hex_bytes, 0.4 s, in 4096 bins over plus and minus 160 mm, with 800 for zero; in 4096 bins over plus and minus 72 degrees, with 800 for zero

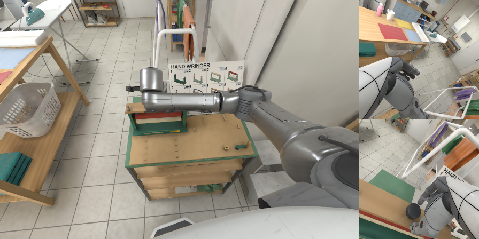R -99 539 533, 1 100 0, 6 0 100, 28, tips 14 20 134, 17 82 135, 6 47 80, -11 44 71. L -385 110 365, 48 39 78, 86 -37 -34, 104, tips 9 10 133, 25 -112 135, 6 -113 135, -11 -113 131. Base. Head -17 52. Camera 754, 0 79 62, 100 0 0

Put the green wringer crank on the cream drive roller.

81C7FB7E580280B800BB1800800800800800800800800800800800800800800800800800800000800800800800800800800800800800800800800800800800800
